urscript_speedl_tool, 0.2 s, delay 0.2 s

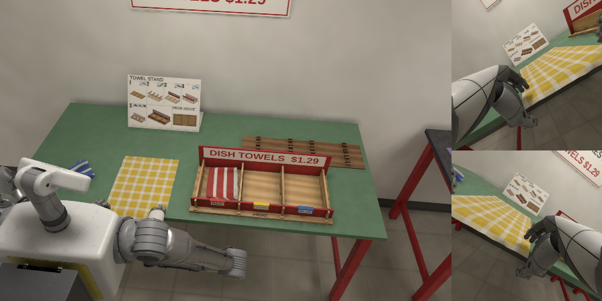R -291 1339 915, -4 91 40, 10 -40 91, 69, tips 12 8 134, 25 94 136, 6 94 135, -11 95 131. L -531 1340 942, 13 92 38, -11 40 -91, 69, tips 12 -8 134, 24 -93 135, 7 -93 135, -11 -94 131. Base. Camera 1363, 1 70 72, 100 -1 0

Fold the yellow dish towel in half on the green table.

speedl(in_tool([-0.005, -0.003, 0.014, -0.62, 0.12, -0.08]), a=5) # right
rq_move(86) # right
set_thumb([0.000, 0.000, 0.000]) # right
set_index([0.000, 0.000, 0.000]) # right
set_middle([0.000, 0.000, 0.000]) # right
set_ring([0.000, 0.000, 0.000]) # right
speedl(in_tool([-0.004, 0.003, 0.017, 0.65, 0.12, 0.09]), a=5) # left
rq_move(86) # left
set_thumb([0.000, 0.000, 0.000]) # left
set_index([0.000, 0.000, 0.000]) # left
set_middle([0.000, 0.000, 0.000]) # left
set_ring([0.000, 0.000, 0.000]) # left
set_base([0.000, 0.000, 0.00])
